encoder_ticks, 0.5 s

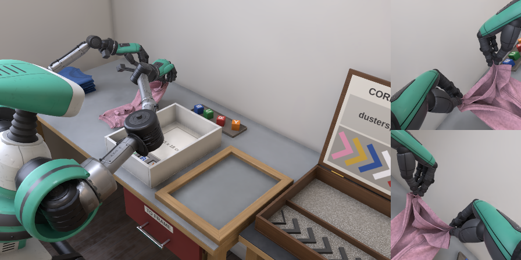R joints 122 -5 -96 54 -134 42 -116, 760 187 135, 49 20 -85, 79 31 53, 0, tips 13 41 125, 22 51 126, 2 49 126, -13 47 121, -28 49 109. L joints 92 53 -45 72 87 -51 -18, 763 322 138, 42 -21 -88, -80 37 -47, 0, tips 14 -42 124, 21 -52 126, 5 -51 124, -12 -47 122, -27 -49 110. Torso joints 89. Base. Camera -164 -936 873, 58 59 -56, 72 -69 2
3434,1989,957,2665,527,2530,728,0,13,41,125,22,51,126,2,49,126,-13,47,121,-28,49,109,3095,2650,1534,2867,3034,1467,1847,0,14,-42,124,21,-52,126,5,-51,124,-12,-47,122,-27,-49,110,89,0,0,2048

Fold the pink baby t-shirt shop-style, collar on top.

3464,1994,980,2691,606,2603,683,0,20,82,101,18,27,114,6,37,120,-13,47,121,-28,49,109,3122,2669,1529,2900,3030,1396,1871,0,20,-81,102,18,-27,114,5,-42,120,-12,-48,122,-27,-49,110,89,0,0,2048
